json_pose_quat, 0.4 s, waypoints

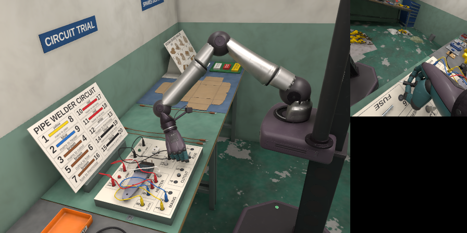R 401 287 850, -23 -18 -96, -62 78 0, 0, tips 17 35 106, 19 56 108, 7 44 65, -10 41 58, -21 41 53. Base. Camera -59 1083 1591, 46 -73 -50, -86 -50 -7
{"arm": {"position": [0.401, 0.287, 0.850], "rotation": [0.139, 0.326, -0.934, 0.051], "gripper": 0.000, "thumb": [0.017, 0.035, 0.106], "index": [0.019, 0.056, 0.108], "middle": [0.007, 0.044, 0.065], "ring": [-0.010, 0.041, 0.058], "little": [-0.021, 0.041, 0.053]}, "base": [0.000, 0.000, 0.000]}

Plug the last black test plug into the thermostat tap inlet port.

{"arm": {"position": [0.403, 0.288, 0.881], "rotation": [0.057, 0.198, -0.979, 0.003], "thumb": [0.018, 0.038, 0.105], "index": [0.019, 0.053, 0.106], "middle": [0.007, 0.044, 0.066], "ring": [-0.011, 0.041, 0.058], "little": [-0.021, 0.040, 0.053]}, "base": [0.000, 0.001, 0.000]}
